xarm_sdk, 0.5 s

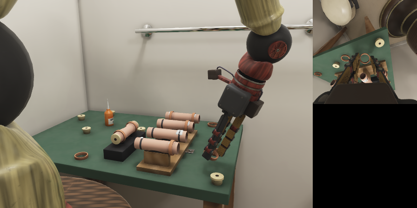R 372 -340 57, 27 29 -92, -73 68 0, 36. Camera -233 -183 336, 97 -3 -26, -4 -100 -2
arm.set_servo_cartesian([371.9, -339.7, 57.3, 179.8, 23.4, -133.0])
arm.set_gripper_position(230)

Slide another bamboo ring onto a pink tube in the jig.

arm.set_servo_cartesian([399.6, -341.8, 67.1, 180.6, 62.8, -119.6])
arm.set_gripper_position(169)
